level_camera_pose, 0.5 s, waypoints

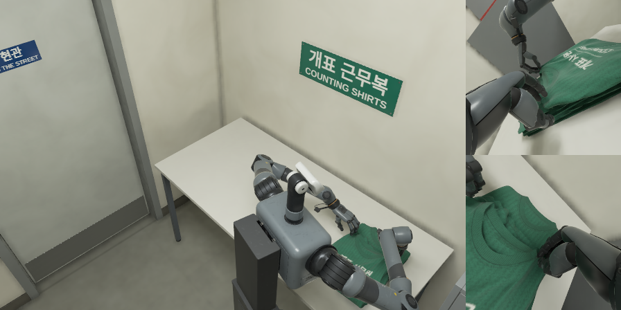R 681 1575 1055, -22 95 -24, 62 32 71, 0, tips 18 44 121, 25 59 125, 6 58 124, -13 53 121. L 518 1585 1221, 24 95 -22, -69 33 64, 42, tips 17 -18 124, 26 -76 125, 6 -76 125, -15 -76 121. Base. Camera 1668, -2 65 76, 100 4 0
R670894514478595476562532571000t500500500i500500500m500500500r500500500 L630896555524595478431533564042t500500500i500500500m500500500r500500500 B500500500

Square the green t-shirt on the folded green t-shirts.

Rt502519491i499483493m500493497 L632901554513598488429518568039t500499500i500502500m500502500r500502500
